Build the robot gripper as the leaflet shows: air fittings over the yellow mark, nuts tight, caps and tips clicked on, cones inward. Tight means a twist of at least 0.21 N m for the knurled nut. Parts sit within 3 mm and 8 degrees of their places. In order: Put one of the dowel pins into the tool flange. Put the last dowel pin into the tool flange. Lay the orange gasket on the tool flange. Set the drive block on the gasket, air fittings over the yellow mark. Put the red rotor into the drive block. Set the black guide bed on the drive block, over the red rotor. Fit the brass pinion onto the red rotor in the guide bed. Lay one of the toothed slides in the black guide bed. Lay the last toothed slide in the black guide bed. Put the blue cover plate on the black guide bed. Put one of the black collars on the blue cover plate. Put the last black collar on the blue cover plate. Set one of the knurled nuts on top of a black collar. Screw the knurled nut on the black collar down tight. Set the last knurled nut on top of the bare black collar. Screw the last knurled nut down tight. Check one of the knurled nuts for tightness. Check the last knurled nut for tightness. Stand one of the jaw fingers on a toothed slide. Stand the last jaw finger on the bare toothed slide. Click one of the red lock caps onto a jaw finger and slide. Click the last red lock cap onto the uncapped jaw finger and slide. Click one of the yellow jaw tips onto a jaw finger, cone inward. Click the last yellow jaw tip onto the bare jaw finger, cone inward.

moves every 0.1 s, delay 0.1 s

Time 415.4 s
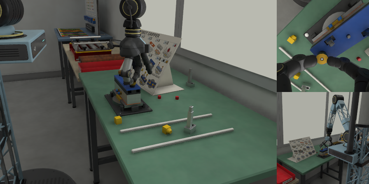C521 R496574469500600500536500593020t500476658i530622659m500519660r470622659e440403481

R500500500500508500500i500495504
R500500500500512500500t500503499r500497503
R500501500500514500500
R500501500500514500500t500504498i500498501m500494498r500497502
R500501500500514500500i500497502m500493497r500497502
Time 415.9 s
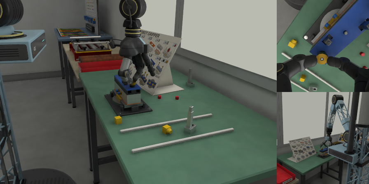C521 R496574469500600500554500584020t500475658i530617663m500519660r470617663e441403483

R500501500500514500500t500505498i500497502m500492497r500497502
R500501500500514500500
R500501499500514500500t500507497i500497502m500491496r500497502
R500501499500514500500i500497502m500490495r500497502
R500501499500514500500
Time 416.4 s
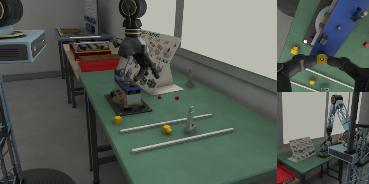C521 R496574469500600500572500569021t500475658i530613666m500519660r470613666e441403486

R500501499500514500500t500508496i500498502m500488494r500497502e502502510
R500501500500515500500
R500501500500515500500t500509496i500497502m500487494r500497502
R500501500500514500500t500509495i500497502m500486493r500497502
R500501500500514500500
